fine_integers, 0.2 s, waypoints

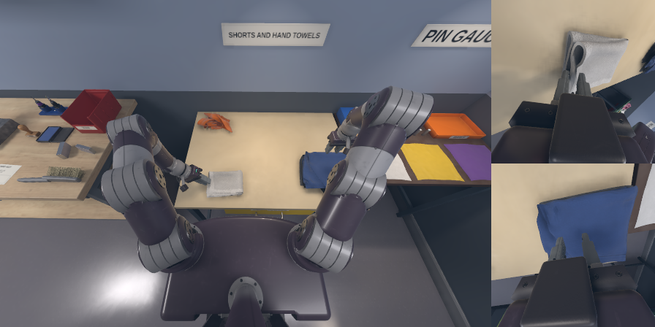R 482 -416 974, 10 -5 -99, 1 -100 5, 34. L 382 201 837, 1 -58 -81, 0 -81 58, 18. Base. Head 0 58. Camera 12 -1 1606, 53 0 -85, 0 -100 0
48170,-41574,97391,30869,146,1573,3403,38185,20094,83726,25218,81,125,1815,0,0,0,-15,10109

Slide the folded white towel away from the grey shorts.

48159,-41553,97409,30877,144,1576,3403,38173,21477,84255,25231,75,118,1815,-19,-1,0,-5,10110
